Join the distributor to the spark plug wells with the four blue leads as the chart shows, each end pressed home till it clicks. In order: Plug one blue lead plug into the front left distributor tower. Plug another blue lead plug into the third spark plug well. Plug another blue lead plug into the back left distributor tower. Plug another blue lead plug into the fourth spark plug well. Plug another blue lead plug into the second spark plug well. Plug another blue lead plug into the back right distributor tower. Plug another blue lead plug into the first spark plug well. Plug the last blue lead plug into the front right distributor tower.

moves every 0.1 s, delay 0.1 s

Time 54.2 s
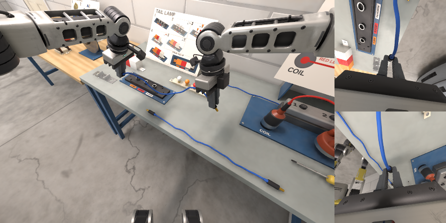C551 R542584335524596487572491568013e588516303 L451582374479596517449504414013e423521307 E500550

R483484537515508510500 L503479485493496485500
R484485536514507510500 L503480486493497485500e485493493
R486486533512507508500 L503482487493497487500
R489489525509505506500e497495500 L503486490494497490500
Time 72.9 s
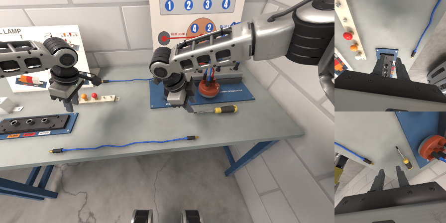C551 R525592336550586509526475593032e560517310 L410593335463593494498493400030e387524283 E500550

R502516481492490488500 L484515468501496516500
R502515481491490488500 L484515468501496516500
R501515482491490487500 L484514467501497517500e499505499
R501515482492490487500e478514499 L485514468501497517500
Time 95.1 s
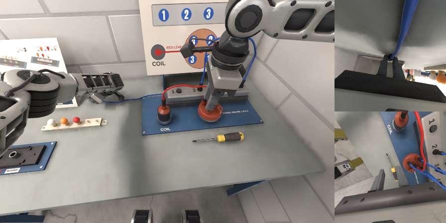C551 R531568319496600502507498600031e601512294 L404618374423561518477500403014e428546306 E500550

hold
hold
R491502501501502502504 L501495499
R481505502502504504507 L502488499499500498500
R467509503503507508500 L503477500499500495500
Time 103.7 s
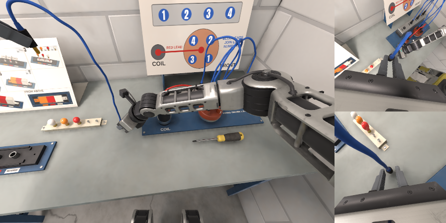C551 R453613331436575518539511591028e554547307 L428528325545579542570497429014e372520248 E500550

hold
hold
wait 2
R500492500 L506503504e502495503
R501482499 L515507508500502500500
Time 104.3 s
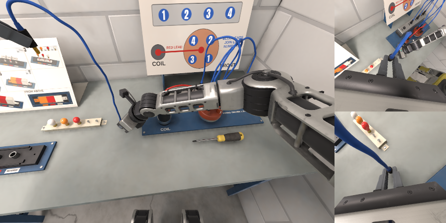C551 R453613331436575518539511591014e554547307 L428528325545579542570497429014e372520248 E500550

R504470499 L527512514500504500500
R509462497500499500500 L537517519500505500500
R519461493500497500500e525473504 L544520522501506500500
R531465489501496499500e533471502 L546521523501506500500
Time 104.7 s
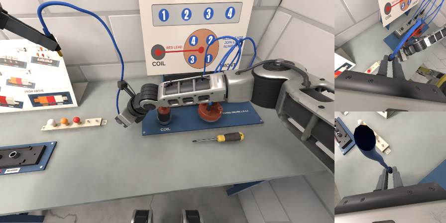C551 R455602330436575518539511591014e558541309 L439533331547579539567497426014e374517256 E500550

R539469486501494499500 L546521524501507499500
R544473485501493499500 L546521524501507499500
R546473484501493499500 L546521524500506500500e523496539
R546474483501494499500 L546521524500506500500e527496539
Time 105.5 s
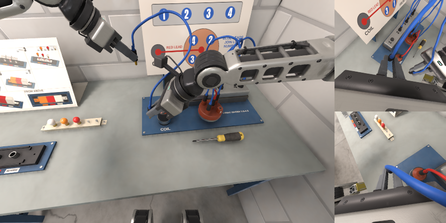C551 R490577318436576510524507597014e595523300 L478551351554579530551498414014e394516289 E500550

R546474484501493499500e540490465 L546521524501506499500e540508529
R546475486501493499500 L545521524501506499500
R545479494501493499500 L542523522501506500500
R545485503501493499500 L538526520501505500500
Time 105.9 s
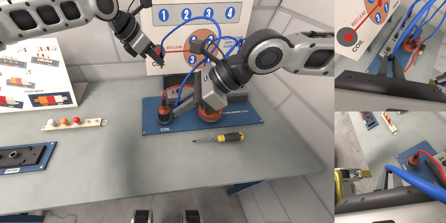C551 R509566311436577505514505599014e613519285 L498560361557578525542498409014e411520302 E500550

R545492516501493499500 L529531516501503500500
R544498526501493499500 L521537512
R544502532501494499500 L513539507e518519505
R544503534501494499500 L509538504500500500500e512516502
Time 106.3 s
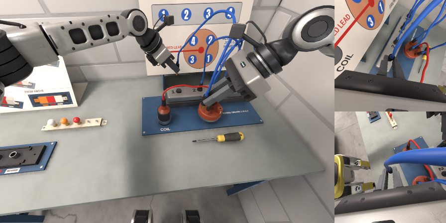C551 R528561317437577500504503600014e621522274 L511573368558578523538499407014e425528308 E500550

R544503534501494499500e500502500 L505531502
R542504533502493499500e497500505 L502525502
R539505532502494498500 L500515501
R534511527501495498500 L500510500
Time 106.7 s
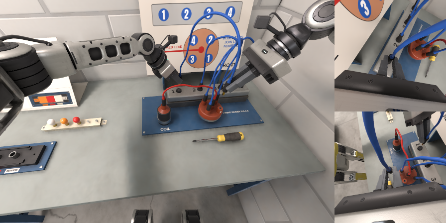C551 R547562331437578495495502600014e621522273 L514587369558578522537499407014e430534308 E500550

R521520520501496499500
R508529512
R497536505
R493538500
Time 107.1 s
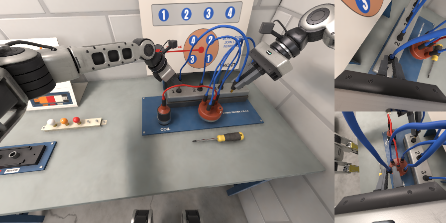C551 R557570340439579493489501599014e618525277 L514590369558578522537499407014e430535308 E500550

R493534499
R496528499e497508504
R499519500e498502503
R500512500e499501501
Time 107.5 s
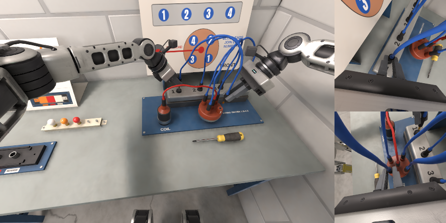C551 R554585340439579493489501599014e617530279 L514590369558578522537499407014e430535308 E500550

Re500502500
hold
R500500500
hold
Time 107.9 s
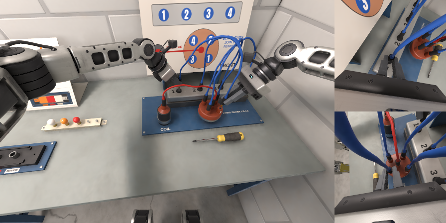C551 R554588340439579493489500599014e617531279 L514589369558578522537499407014e430535308 E500550

hold
hold
R500501500 L500502499
R500503501 L501504499
R500505501 L501506499
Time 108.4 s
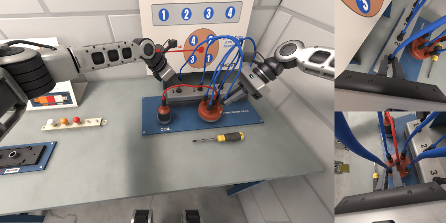C551 R554588340439579493489500599014e617531279 L514589369558578522537499407014e430535308 E500550

R500507501499500501500 L501507500
R500508501 L500508500
R500509500 L500509500
R500508500 L500508500
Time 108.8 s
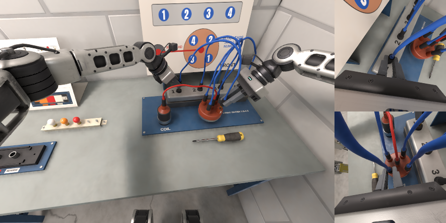C551 R554591340438578492489501599014e616532280 L514592369558578523538499407014e430537308 E500550

R500506500 L500508500
R500506500
hold
hold
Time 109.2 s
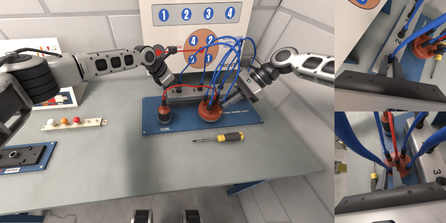C551 R555592341438578493489501599014e616533280 L514595369558578523537499407014e431539308 E500550

hold
L500507500500499500500
L499512499499497501500
L498515499499496501500
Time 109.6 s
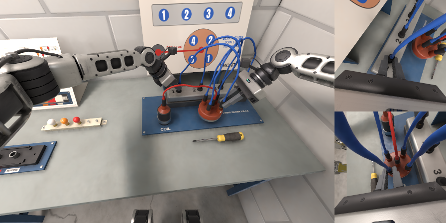C551 R555593341438578492489501599014e616533280 L514595369558578524539499408014e431539308 E500550

L498517499499497502500
L498516499498501503500
L498514499498505503500
L498514499498507503500
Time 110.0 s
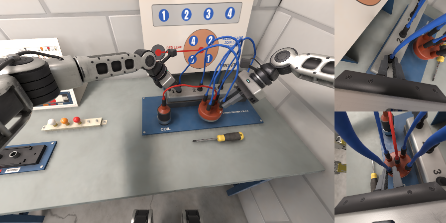C551 R555593341438578493489500599014e616533281 L514597370558578525540499408014e430540308 E500550

R500504500 L498514499498507503500
R501508500500498499500 L498511499498503502500
R502513500500497499500 L499508499499499502500
R502516501499497498500 L499505499499497502500
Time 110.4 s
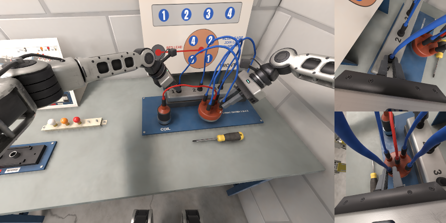C551 R555593341438578492487500599014e616533281 L514597369560577521534499406014e431541308 E500550

R502518501499498497500 L500502500499497501500
R502520500500498497500 L500501500
R502521500501498497500 L500500500
R502521500500500496500 L500499500
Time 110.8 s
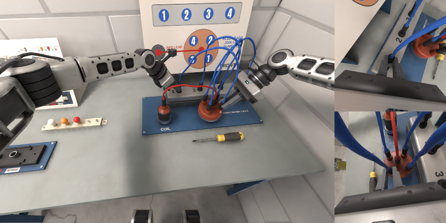C551 R555595341438578489483500599014e615535282 L514597370559578523537500407014e431541308 E500550

R503520500500503496500
R503520500500506496500 L500500500
R503520500500507497500 L500502500
R503520500500508497500
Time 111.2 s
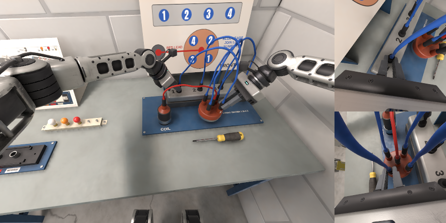C551 R555595341438578492487500599014e615535282 L514597370559578523537500407014e431541308 E500550

R503519500499507497500
R503515500499503497500 L500502500498500501500
R502511500499499498500
R501506500499497498500 L500502500499500501500
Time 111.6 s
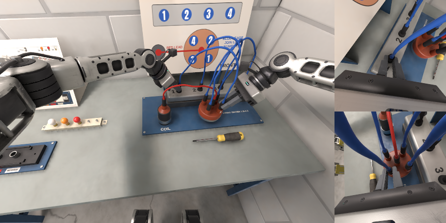C551 R555595341438578495492500600014e617535280 L514597369559578523537499407014e431541308 E500550

R500502500499497499500
R500499500
R500498500e499496502
Re500496500
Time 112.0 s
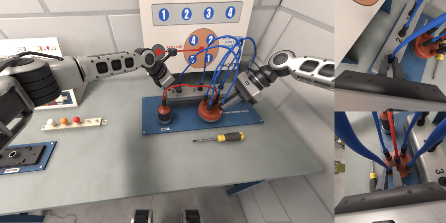C551 R554595340438578492489501599014e616535280 L514596369558578523537499407014e431540308 E500550

hold
R500499500
R500500500
R500501500
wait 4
R501502500
hold
hold
R500502500500500500510 L500502500499500500510
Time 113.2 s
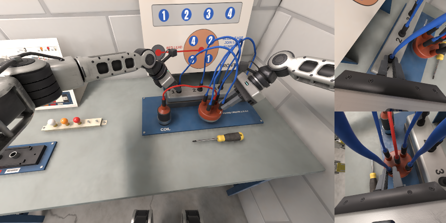C551 R554595341438578492489501599014e616534281 L514597369558578523537499407014e431540308 E500550

hold
L500501500
R501499500
R504496500 L497496499
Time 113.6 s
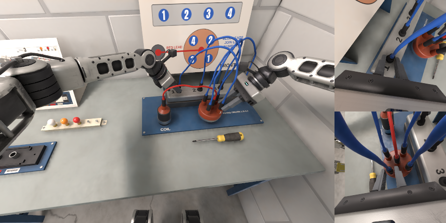C551 R554596340438578492489501599024e616535280 L514597369558578522537498407024e431541307 E500550

R508490501 L493491498e491490500
R512482502 L488482496
R515473502 L485474494
R516469498500500500503e507485492 L483466494500500500504
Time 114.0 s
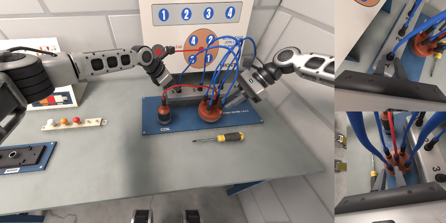C551 R557591341438578492489501599024e617533279 L511593368558578522537498407024e427537307 E500550

R515470490 L483459495
R512477476 L483454496500500500504
R510486462 L481452498
R509494452500500500503 L480450499500500500528e484475493
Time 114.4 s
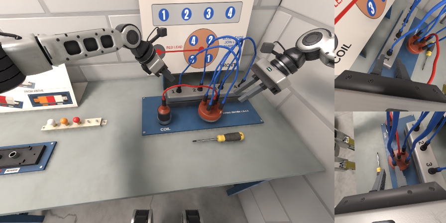C551 R564579336438578493489501599027e621528273 L504576366558578523538499407032e418529305 E500550

R508498447 L480450500e488475494
R507500444500499500503 L482455500e490480494
R508501443 L485466500e494486496
R509500444499500500518 L490476501
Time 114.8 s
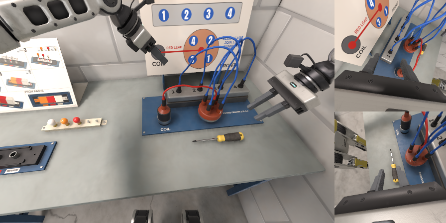C551 R567578314439579493489500599033e629527252 L496556366558578523538499407060e413519303 E500550

R510501444499500500500 L495489500
R512501446499499500509 L499496500
R515501449
R514500458e491498452
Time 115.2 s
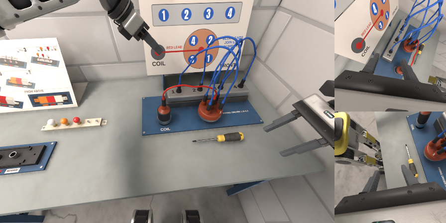C551 R571578291439579493489501599060e631525228 L493549366558578523538499407060e411517302 E500550

R511500470e492501464
R506500483e494500480
R503500493500500500500
hold
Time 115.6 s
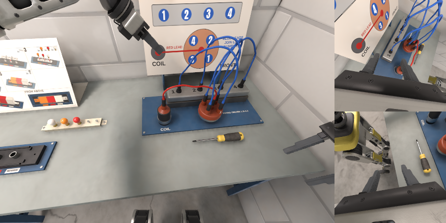C551 R576578277439579492489501599060e627525212 L493549366558578523538499407060e411517302 E500550

R500500501
hold
hold
hold
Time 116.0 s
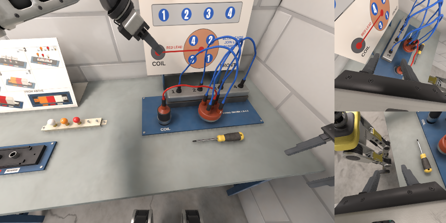C551 R576578277439579492489501599060e627525211 L493549366558578523538499407060e411517302 E500550

hold
hold
R500499500
hold
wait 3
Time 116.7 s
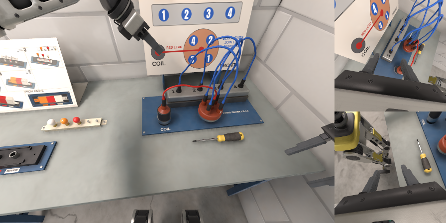C551 R576578277439579492489501599060e627525211 L493549366558578523538499407060e411517302 E500550

hold
hold
hold
hold
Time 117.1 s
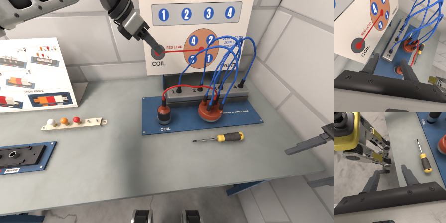C551 R576577277439579492489501599060e627525211 L493549366558578523538499407060e411517302 E500550

hold
hold
hold
hold
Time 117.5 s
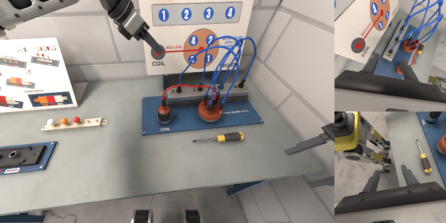C551 R576577277439579492489501599060e627525211 L493549366558578523538499407060e411517302 E500550

done
